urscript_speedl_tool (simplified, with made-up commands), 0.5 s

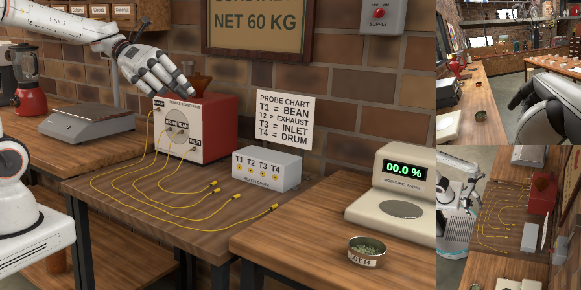R -83 197 1089, 72 69 0, 24 -25 -94, 56, tips 21 13 177, 22 119 178, 8 62 106, -14 57 94, -30 56 84. Camera 580, 0 30 95, 100 0 0

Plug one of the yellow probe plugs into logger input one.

speedl(in_tool([-0.083, -0.016, 0.115, 0.51, -0.27, -0.38]), a=5)
rq_move(150)
set_thumb([0.000, -0.004, 0.000])
set_index([-0.001, 0.008, 0.000])
set_middle([0.000, 0.000, -0.002])
set_ring([-0.002, 0.000, 0.002])
set_little([-0.001, 0.000, 0.001])
